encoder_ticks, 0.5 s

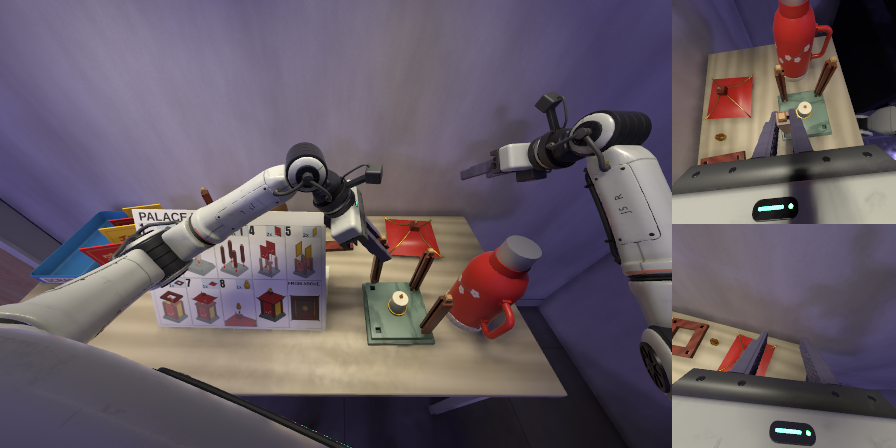R joints 62 19 -30 68 -136 74 -5, 743 -169 264, 64 31 -71, 43 -90 0, 60. L joints 50 31 -46 110 -111 82 -11, 472 22 193, 19 -55 -81, -95 -32 0, 19. Torso joints 395. Base. Camera 147 25 586, 67 22 -71, 31 -95 0
2757,2262,1712,2819,500,2886,1996,60,2614,2398,1522,3298,785,2986,1920,19,395,0,0,2048

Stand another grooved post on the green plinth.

2757,2262,1712,2820,500,2886,1996,60,2589,2400,1508,3295,764,2960,1907,0,395,0,0,2048
